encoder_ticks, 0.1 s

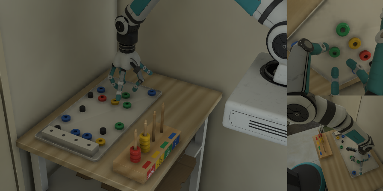R joints 14 57 86 0 38 -11, 637 -140 64, 0 1 -100, 100 -6 0, 53, tips 0 -34 147, 113 -36 129, 21 28 146, -20 28 146, -113 -37 129. Torso joints 765. Base. Camera -53 1099 915, 38 -76 -53, -89 -46 3
2205,2692,3026,2053,2475,1925,53,0,-34,147,113,-36,129,21,28,146,-20,28,146,-113,-37,129,765,0,0,2048

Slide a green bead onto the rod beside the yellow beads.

2211,2714,3001,2050,2474,1921,53,0,-34,147,112,-36,130,20,27,147,-21,28,146,-113,-37,129,765,0,0,2048
